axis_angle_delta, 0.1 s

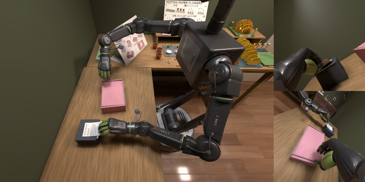R 561 -99 916, -1 0 -100, 17 99 -1, 29, tips 15 25 125, 21 69 126, 4 69 126, -13 70 122, -27 72 109. L 604 252 878, 84 -10 -54, -53 8 -84, 0, tips 15 -43 123, 21 -54 125, 4 -53 125, -12 -49 121, -28 -51 109. Base. Camera 475 556 1533, -11 -63 -77, -99 14 2

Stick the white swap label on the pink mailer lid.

right position: -0.1 0.0 0.0; rotation: -0.64 -0.47 -0.61 0.2; gripper: 3.0; thumb: 0.0 0.0 0.0; index: 0.0 0.0 0.0; middle: 0.0 0.0 0.0; ring: 0.0 -0.1 0.0; little: 0.0 0.0 0.0
left position: -0.8 0.1 2.2; rotation: -0.96 -0.23 0.17 0.1; thumb: 0.2 -1.6 -0.7; index: -0.1 1.2 -0.5; middle: 0.1 0.6 -0.3; ring: 0.0 0.2 -0.1; little: 0.0 0.0 0.0
base: 0.0 0.0 0.0
